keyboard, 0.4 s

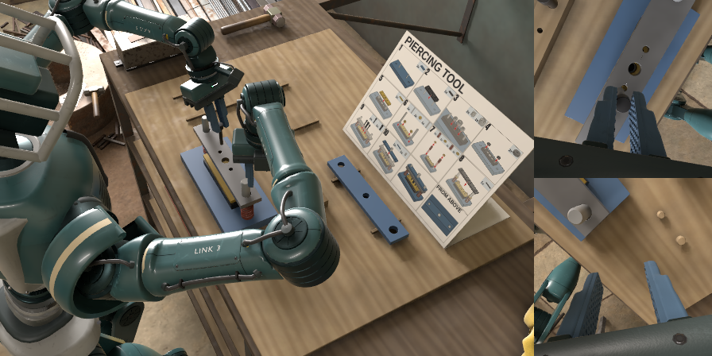R -11 837 706, 0 100 0, 100 0 -3, 41. L -110 865 892, 18 97 -18, -73 0 -69, 14. Base. Camera 1065, 0 76 65, 100 1 0

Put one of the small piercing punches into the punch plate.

L> a5 f9 s1 e1 x14
